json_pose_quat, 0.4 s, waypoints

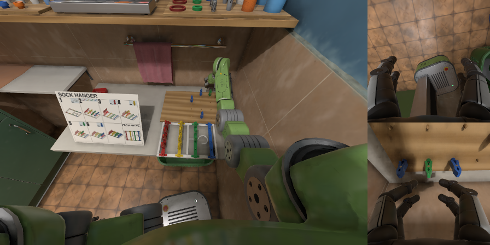R 785 -362 908, 50 -13 -86, 25 97 0, 42, tips 19 -29 146, 18 29 147, -18 28 147, -18 -28 146. L 84 439 684, 0 0 -100, 91 -42 0, 126, tips 18 74 147, 18 -74 147, -18 -74 147, -18 74 147. Base. Head -12 54. Camera 105 -15 1471, 57 -12 -81, -20 -98 0
{"right": {"position": [0.785, -0.362, 0.908], "rotation": [0.266, 0.120, 0.956, -0.036], "gripper": 0.042, "thumb": [0.019, -0.029, 0.146], "index": [0.018, 0.029, 0.147], "middle": [-0.018, 0.028, 0.147], "ring": [-0.018, -0.028, 0.146]}, "left": {"position": [0.084, 0.439, 0.684], "rotation": [0.001, 0.843, 0.538, 0.002], "gripper": 0.126, "thumb": [0.018, 0.074, 0.147], "index": [0.018, -0.074, 0.147], "middle": [-0.018, -0.074, 0.147], "ring": [-0.018, 0.074, 0.147]}, "base": [0.000, 0.000, 0.000], "head": [-0.202, 0.949]}

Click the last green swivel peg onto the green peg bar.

{"right": {"position": [0.789, -0.364, 0.903], "rotation": [0.271, 0.120, 0.954, -0.036], "thumb": [0.019, -0.029, 0.147], "index": [0.018, 0.028, 0.147], "middle": [-0.018, 0.029, 0.147], "ring": [-0.018, -0.029, 0.146]}}
